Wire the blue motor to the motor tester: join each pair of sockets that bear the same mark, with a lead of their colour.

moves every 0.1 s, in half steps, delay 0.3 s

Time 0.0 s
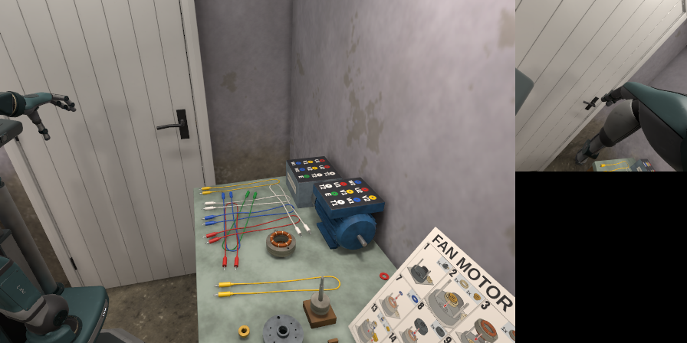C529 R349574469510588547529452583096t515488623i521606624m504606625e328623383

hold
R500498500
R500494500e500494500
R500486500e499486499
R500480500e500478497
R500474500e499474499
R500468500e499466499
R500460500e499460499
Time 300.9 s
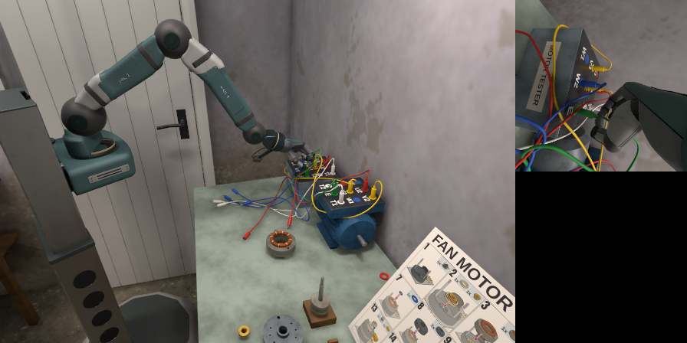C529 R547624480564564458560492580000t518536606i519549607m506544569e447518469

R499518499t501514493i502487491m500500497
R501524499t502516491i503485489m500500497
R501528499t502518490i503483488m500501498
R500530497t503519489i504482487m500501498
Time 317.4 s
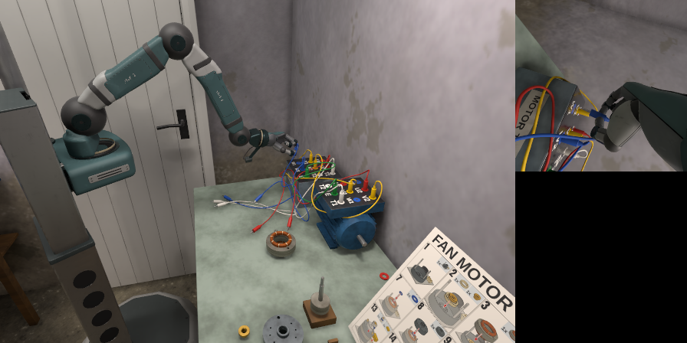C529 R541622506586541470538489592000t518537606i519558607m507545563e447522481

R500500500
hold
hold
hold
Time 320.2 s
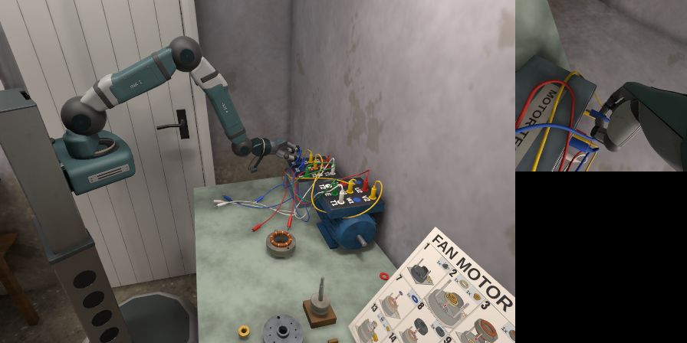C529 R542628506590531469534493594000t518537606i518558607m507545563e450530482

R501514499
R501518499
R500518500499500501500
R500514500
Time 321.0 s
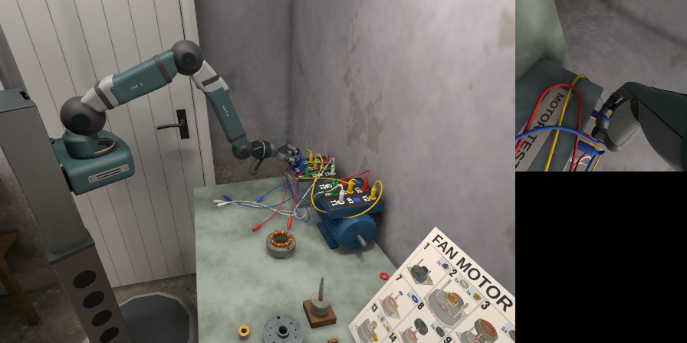C529 R542631506590531469534493594000t517538606i519558607m507545563e451533483

hold
hold
R500500500
hold
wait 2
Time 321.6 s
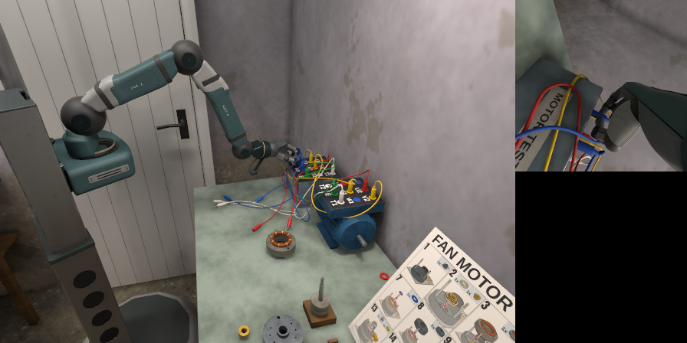C529 R542630506590531469534492594000t517538606i519558607m507545563e451532483

R500500500
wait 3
Ri504480487
R500506500t502516490i503485491m500500502
R501512499t501504497i501496497m500500506
R501514499499500501500t500494501i499504500
Rt501492502i499506500m500500505
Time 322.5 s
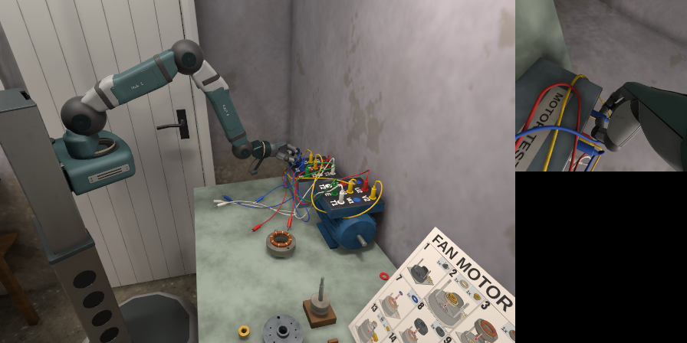C529 R542630506590530469534493594000t518537606i519558607m507545563e451532483

R501506499t501492502i499506501m500501504
Rt501495500m500500502
Ri500501500m500500502
Ri500499500
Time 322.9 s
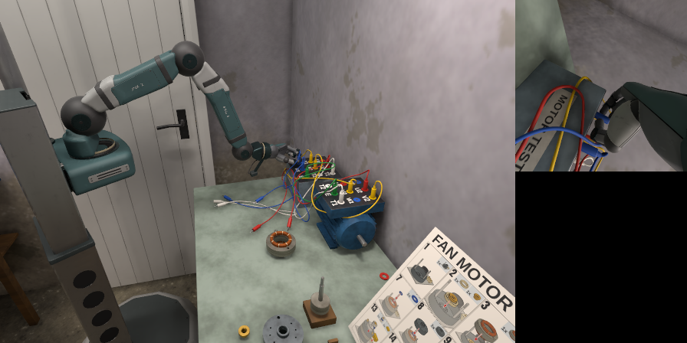C529 R542632506590531469534493594009t518530607i518563607m507545570e452534483

Rt500499500m500499503
R500498500m500500501
R499488501t499500500m500499502
R494476503
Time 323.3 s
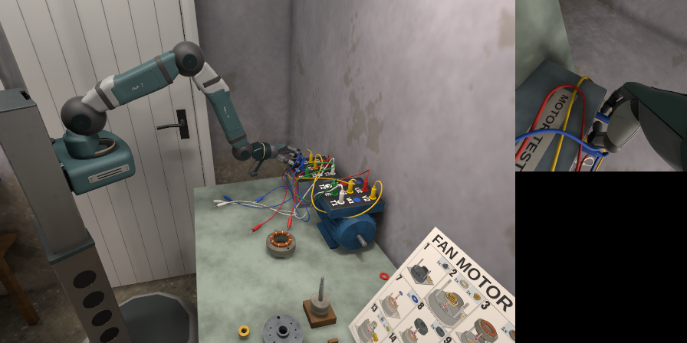C529 R542632506590531469534493594011t518529606i518564608m507544572e452533483

R479460507500498500500t500501500
R462448510499496501500t500502500
R455456503490494507500
R455476492480494514500
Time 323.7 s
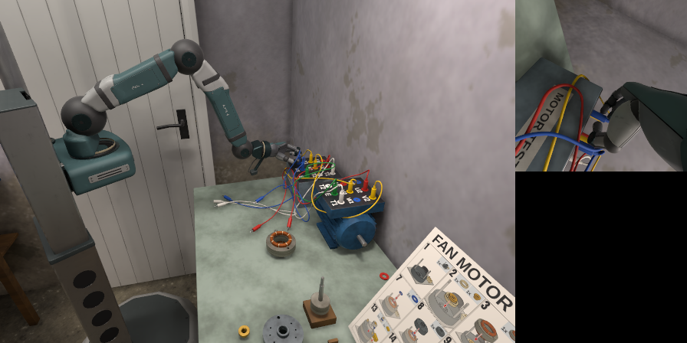C529 R540627507590531470534493594010t517529606i518564608m507543575e450529483

R465496479473496518500
R477510472470496521500
R483518469472496523500
R483520469472494523500
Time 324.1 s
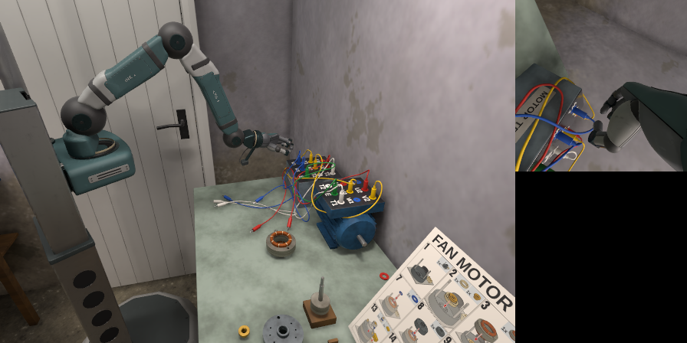C529 R532621506589534470530505595008t518530606i518564608m507543575e443517481

R483518469472494523500
R484518468472492526500
R484518468475492526500
R484518468475492526500
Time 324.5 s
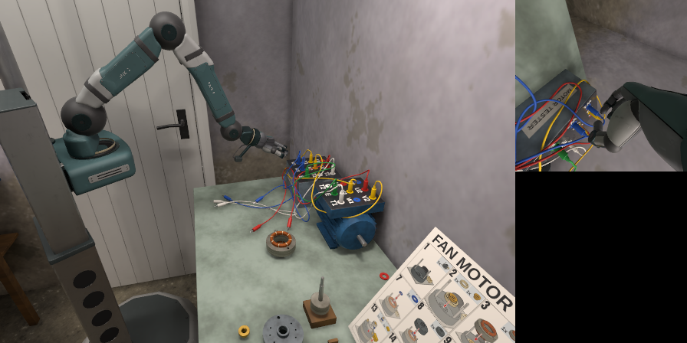C529 R527625500585541465524529593008t518530606i518564608m507543575e440513479

R484518468475490526500
R484516468476490527500
R483518466479490527500
R483518466479488527500
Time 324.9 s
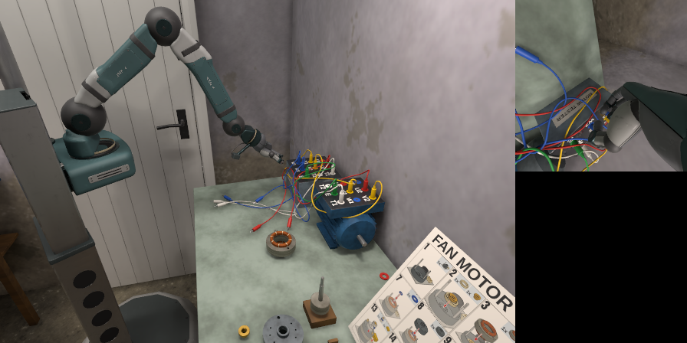C529 R523630492578550462508553585008t518530606i518564608m507543575e439510476

R484518468480486528500
R483518466480486528500
R484518465482486530500
R483518466483486531500
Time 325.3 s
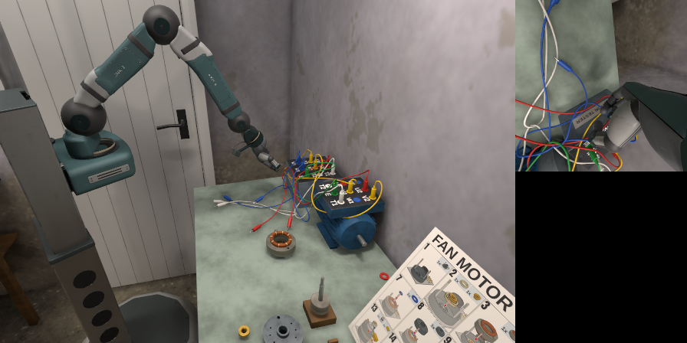C529 R520634486572557460492564576008t518530606i518564608m507543575e440510474

R484520468485486530500
R484520465487484530500
R484518465489484531500
R484518465490484533500
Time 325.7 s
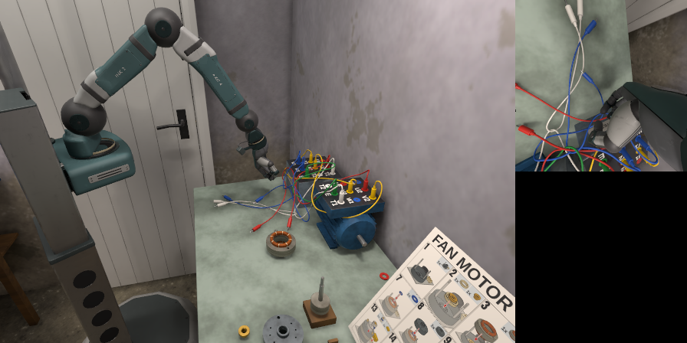C529 R515638479562567459469569566008t518530606i518564608m507543575e442513472

R484520465493484533500
R486520466493484533500
R486518466496486533500
R483518466497486534500
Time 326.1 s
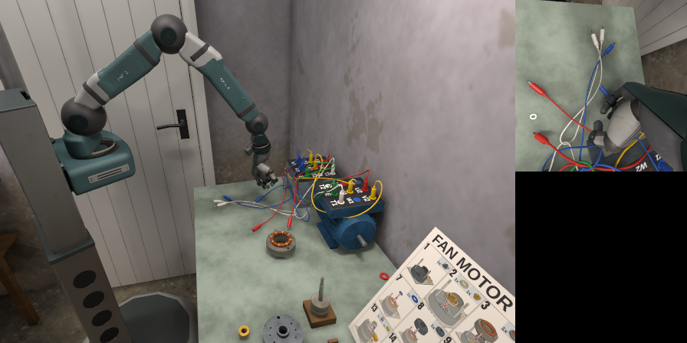C529 R511643471549578461443563553008t518530606i518564608m507543575e447518469

R483520466499484533500
R486520466501484533500
R486522466503486534500
R484522468504488535500
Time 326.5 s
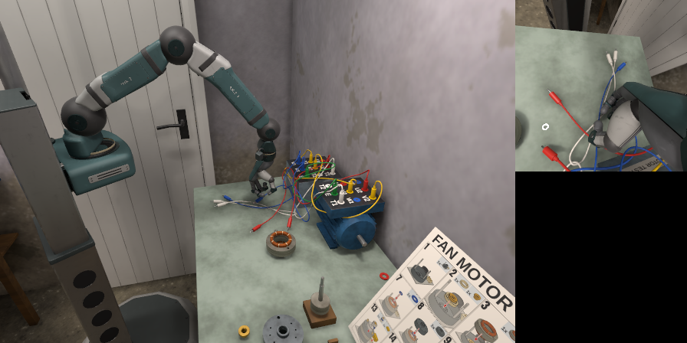C529 R507647464535586463426549545008t518530606i518564608m507543575e452526466

R484524468506488534500
R484524468507488533500
R487520473507490527500
R491514480506494520500
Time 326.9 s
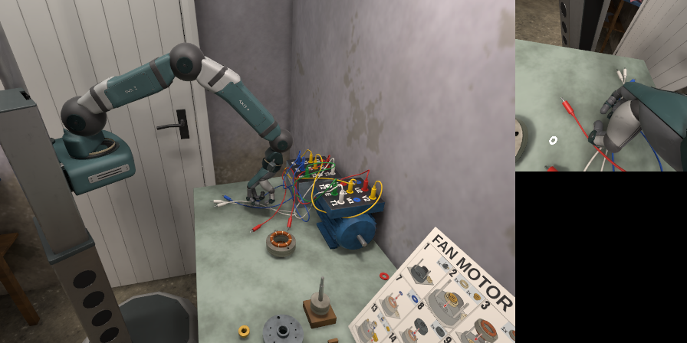C529 R503652456513594469410524537008t518530606i518564608m507543575e457537461

R496508493
R499504499500498503500
hold
R500500500500500500500
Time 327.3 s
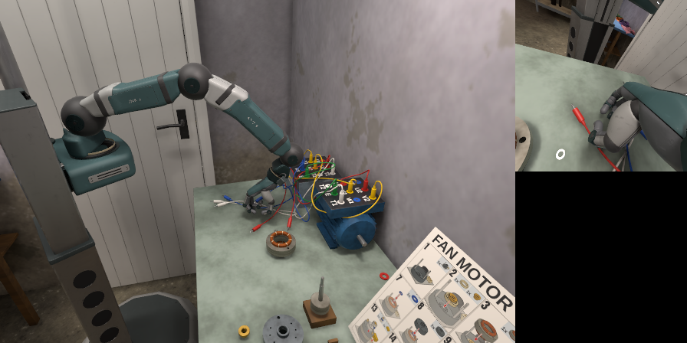C529 R500656452500597474406509533008t518530606i518564608m507543575e460546458

hold
R499506487500504500500
R499514473500506500500
R497526463500508500500
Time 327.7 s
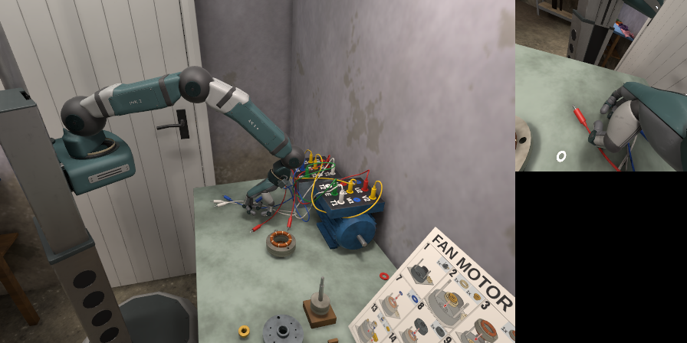C529 R500656452500597474406508533008t518530606i518564608m507543575e460547458

R496534465500508500500
R496530479500506500500
R499522493
hold
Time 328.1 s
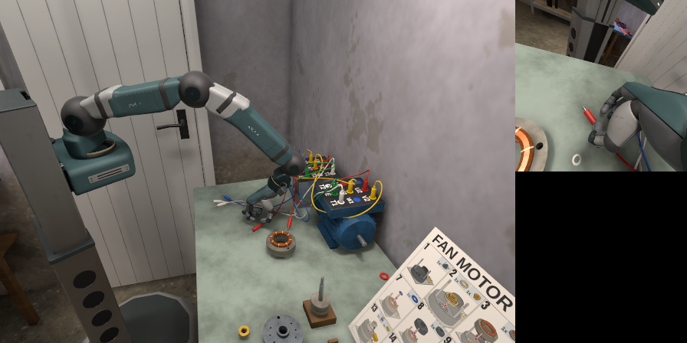C529 R500661445498597475408508538008t518530606i518564608m507543575e461551454

R500504503
hold
hold
Rt500503500i500497501
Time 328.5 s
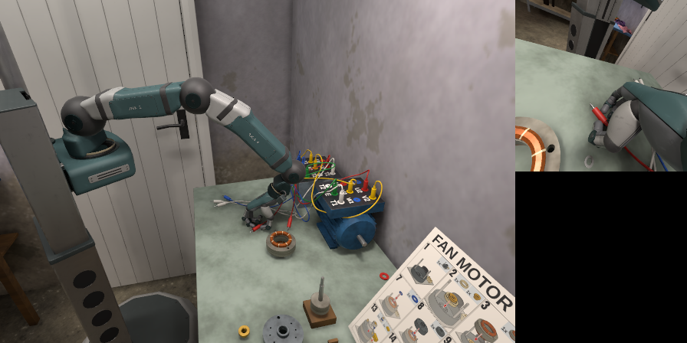C529 R499664444498597474408508539008t518530606i518563607m507543575e462553453

Rt500501499i500499500m500500499
Rt500503499i500497499m500500497
Rt501504498i501496498
Rm500500497
Rt500502500i500498500m500500497
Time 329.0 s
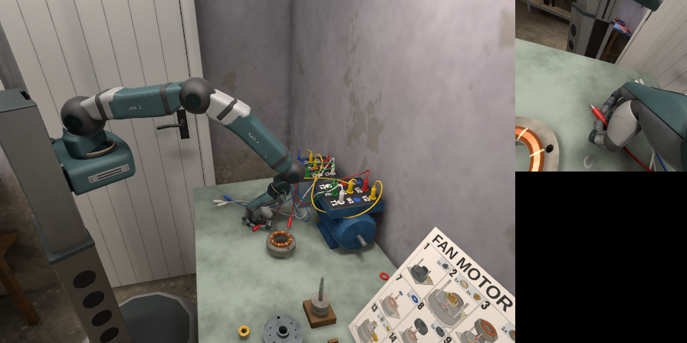C529 R499664444498597474408508539005t518532606i518561607m507543573e462553453

Rm500500497
R497500503497504503500t500502500i500498500m500500497
R492502509493508507500m500500497
R487502516489514511500m500500497
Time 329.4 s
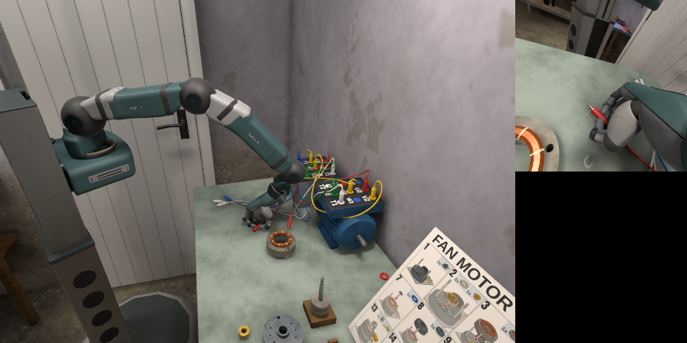C529 R500664444498597474408508539002t518535605i518559607m507543570e462553453

R483504520483516514500m500501498
R483504520482518518500t500501500m500501500
R484504516482516518500i500499500
R490506510486514517500t499500500m500500502
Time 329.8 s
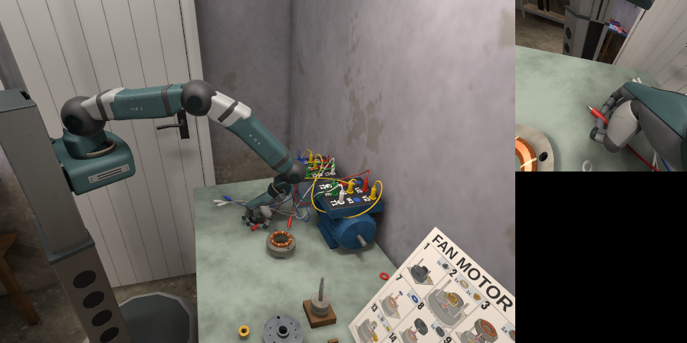C529 R497664446490594469411506545001t518535606i518559607m507543566e462557455

R496504504489510514500i500500501m500500503
R499504501493506507500i500501500
R499504501m500500503
hold
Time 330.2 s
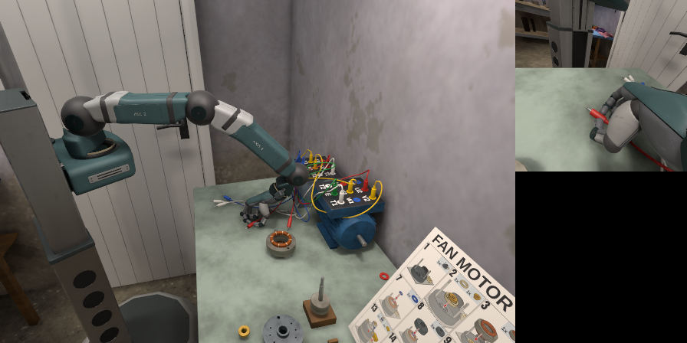C529 R494664448474587459416500555002t518534606i518558607m507544568e463566457

Rt500500501
Rt500501500i500499500m500500501
Rt500505498i501495498
Rt500509496i501491496m500500498
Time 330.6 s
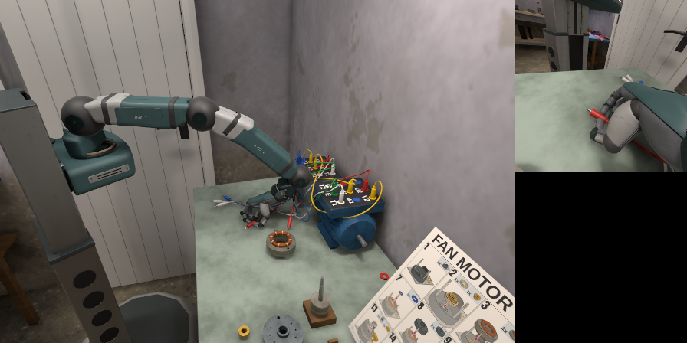C529 R494664448473587458417500555002t518534606i518559607m507544571e463567457

Rt501512495i502489495m500500497
hold
Rm500500497
Ri502489494m500500497
Rm500500497
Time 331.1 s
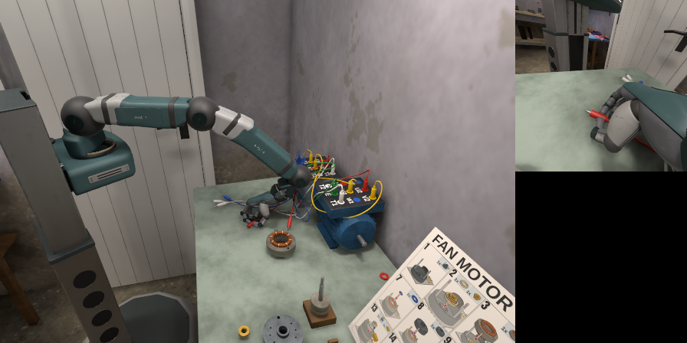C529 R494664448472587458417500555000t518536605i519558607m507544568e463567457

Rm500500497
hold
hold
Rm500501499
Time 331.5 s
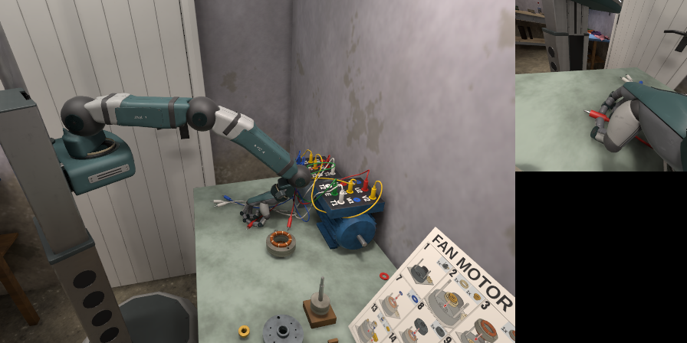C529 R494664448473587458417500555000t518536605i520558607m507544565e463567457

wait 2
R500484500t502513493i501487492
R500462500t502514492i502486491
R503436503497502494500t502515492i501485491
R504420507494504486500
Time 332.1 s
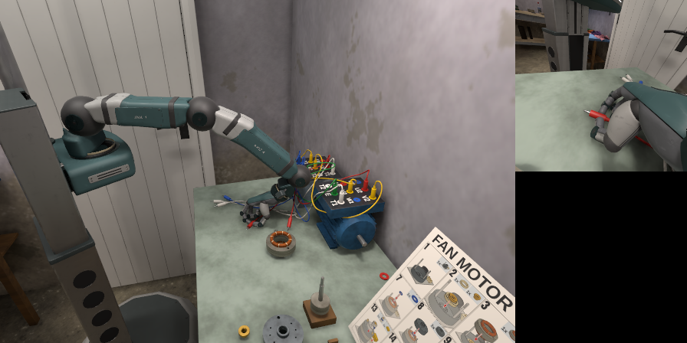C529 R494663448472587458417500555000t518536605i520558607m507545563e463566457

R509430511490508476500i503485491
R511456514490510470500
R514472514490512467500
R514476514490514467500
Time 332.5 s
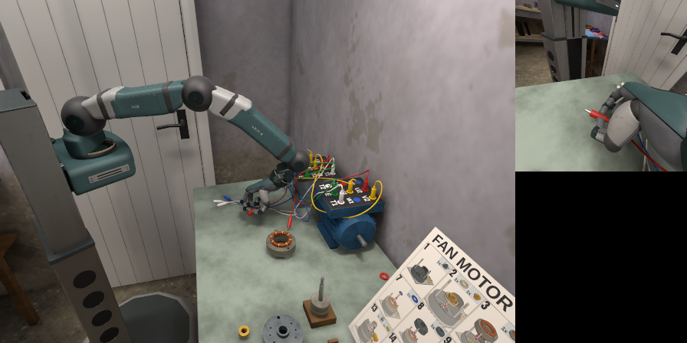C529 R495649450480587456419511558000t517537605i519558607m507545563e461547458

R516476516491514466500
R520478520493514467500
R524476521494514466500
R527476524497514466500
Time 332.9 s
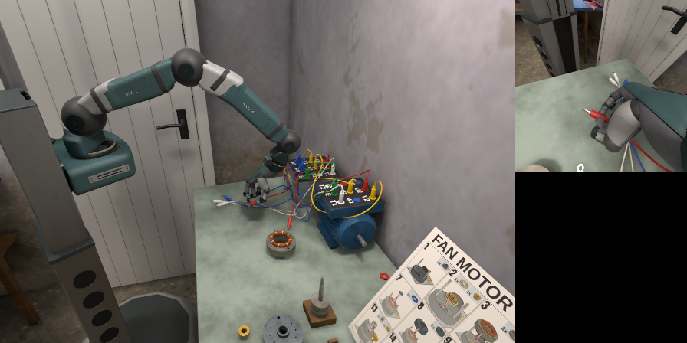C529 R500642454499586449433537564000t517537605i519558608m507545563e455532461

R527474524497514466500
R528474525500514466500
R531474525500514466500
R533474530503514466500
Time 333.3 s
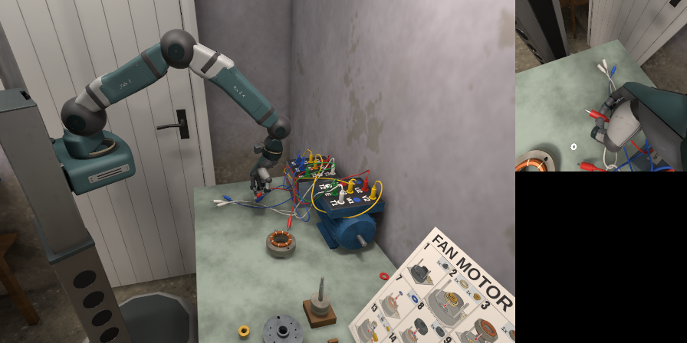C529 R505638458513583446449552568000t517537605i519558608m507545563e450522463

R535472532503514466500
R537472534506514466500
R538472535507514467500
R538472535508514466500
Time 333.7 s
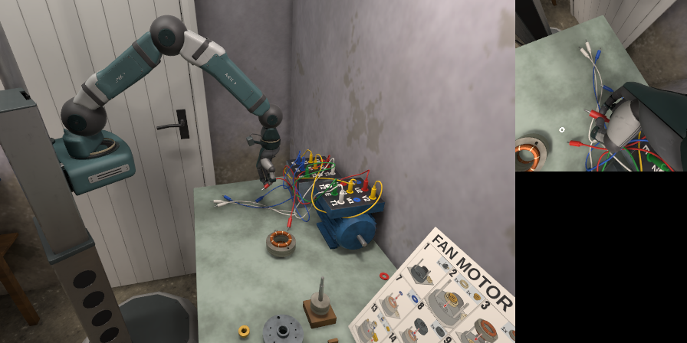C529 R513632465527579445471561574000t517537605i519558608m507545563e445514465

R541470535511514466500
R541470538513512467500
R544470541513512467500
R544470541514512469500
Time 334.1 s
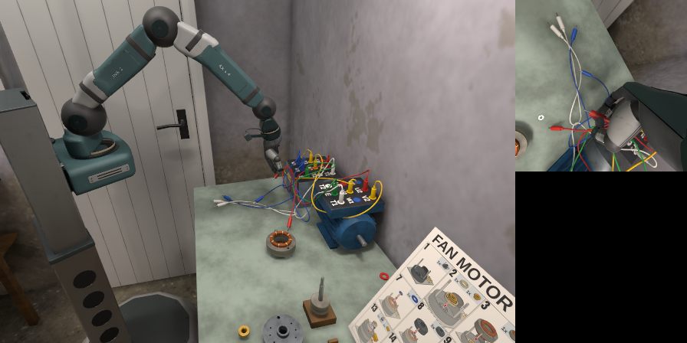C529 R522626472541574446494561579000t517537605i519558608m507545563e440510468

R545468542517512469500
R545468542517512469500
R547470541520512469500
R548470542520510469500
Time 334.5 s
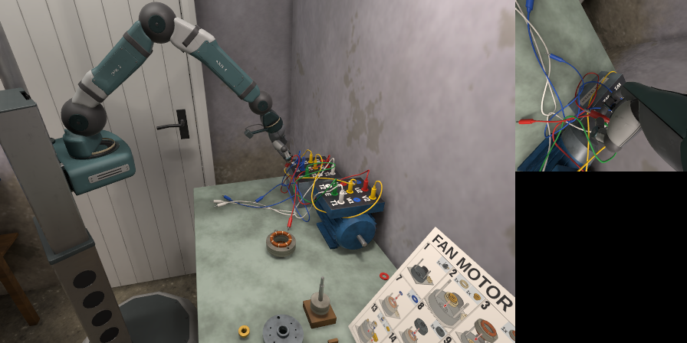C529 R533618481553568450518549585000t517537605i519558608m507545563e438508470

R548472545521508470500
R548474545521508470500
R550484544523508472500t504515492i503485490
R551498545523508472500
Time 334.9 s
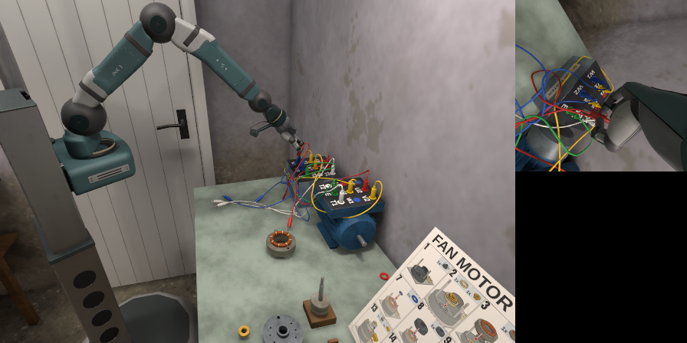C529 R543612489563563454532533589000t517537605i519558608m507545563e439509472

R552512547524506473500
R554526548525506472500
R552542547525504472500
R550550544523502474500
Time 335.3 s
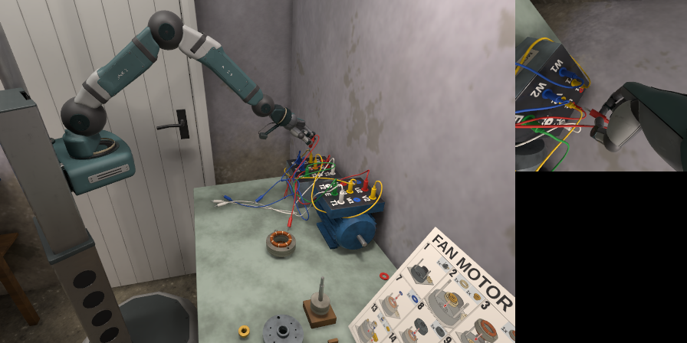C529 R555611499572557460542510590000t519537605i518557607m507545563e444516475

R537546537518502482500
R524534527513500487500
R511516514506500492500
hold
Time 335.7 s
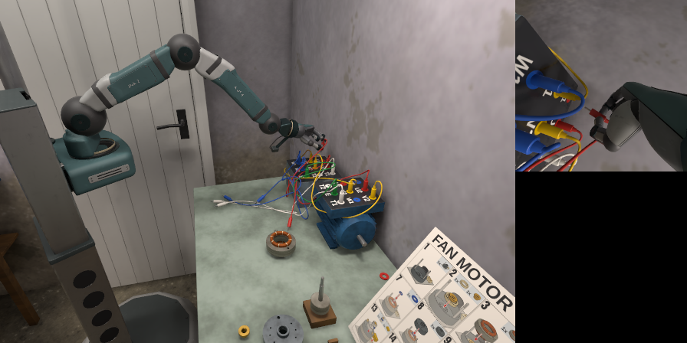C529 R566621508581549468544486589000t519537605i518557607m507545563e452532480

hold
R499500501500500500500
R500500500
hold
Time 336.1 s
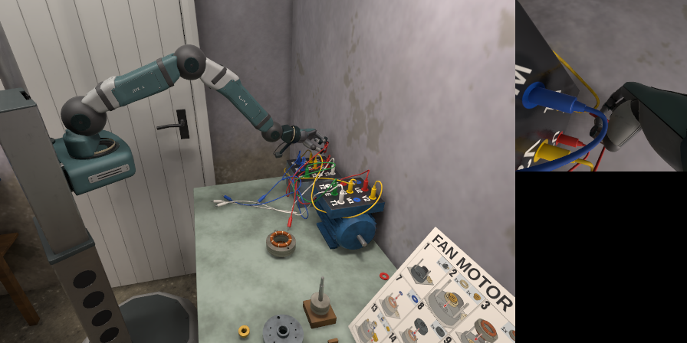C529 R567622509582547469543483589000t519537605i518557607m507545563e453535481

R500504500494498500500
R497510503489496500500t501515493
R496518504483494500500
R496524501480492500500
R497522500486494500500
R499518501
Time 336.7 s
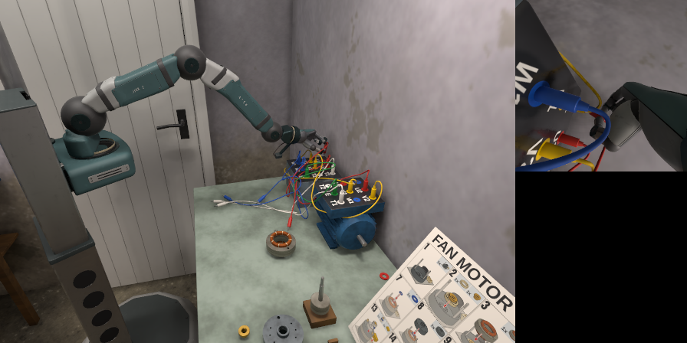C529 R567623510583546468542488590000t519537606i518557607m507545563e454536481

R499514501499500501500
R500510500
hold
hold
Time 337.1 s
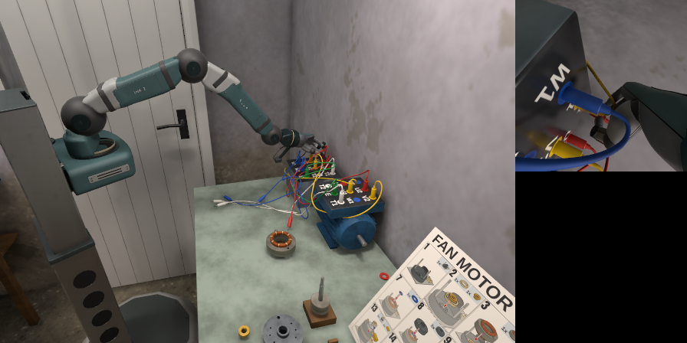C529 R566628510584543466539496592000t518537606i518557607m507545563e454539482

Rt502516491i503485491
hold
Rt502518489i504483489
R500504503t503520487i504481487
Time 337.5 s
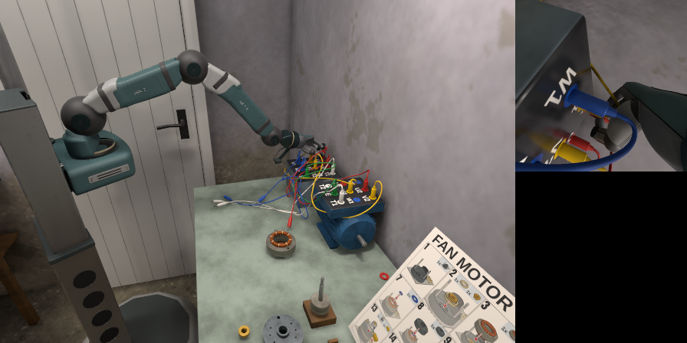C529 R566628510584543466539496592000t518537606i518557607m507545563e454539482

R499506504i504480486
R499510504500500500500
R500516503
R500520503
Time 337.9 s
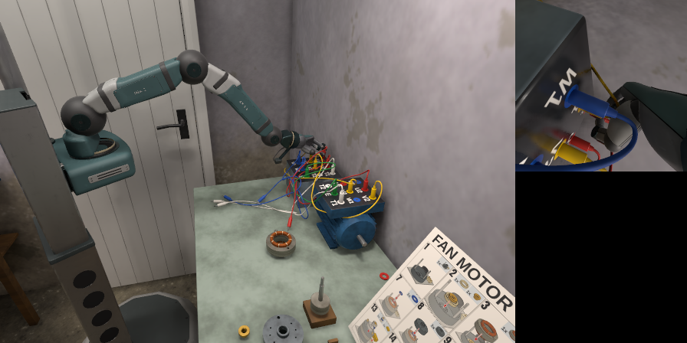C529 R566628510584543467539496592000t517537606i518558608m507545563e454539482

R501524501
R500522500
R500522500
R500522500
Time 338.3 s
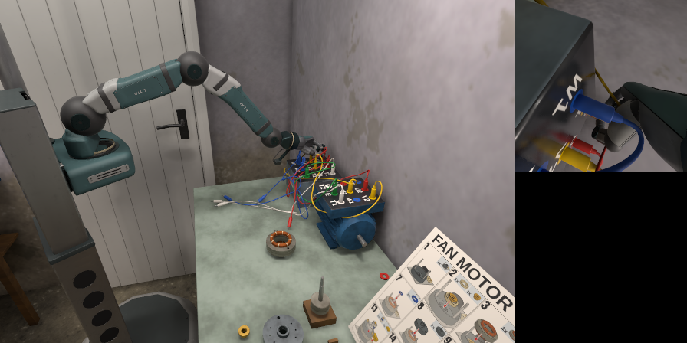C529 R566630510584543467539496592000t516537606i519557608m507545563e455541482

hold
hold
R500522497
R500524497
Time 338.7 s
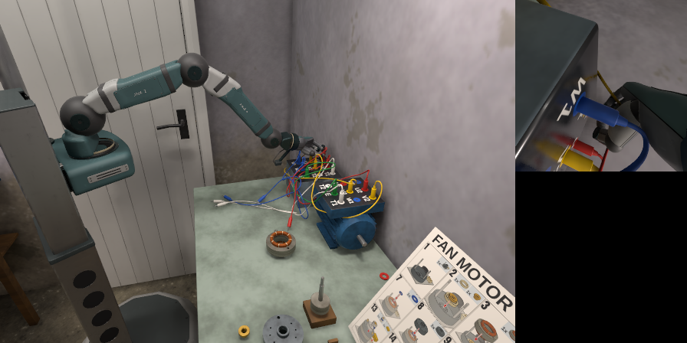C529 R566630511584543467539495592000t515537605i519558608m507545563e455542482

R500526497
hold
R501526499
hold
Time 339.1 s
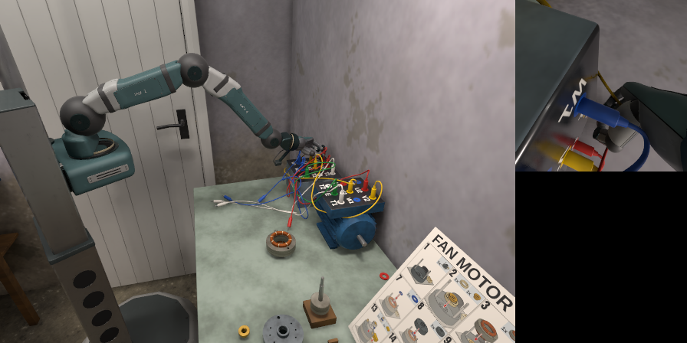C529 R566630511584543467539495592000t514538605i519558608m507545563e455542482

hold
hold
R500526497
R500528497
R500530497
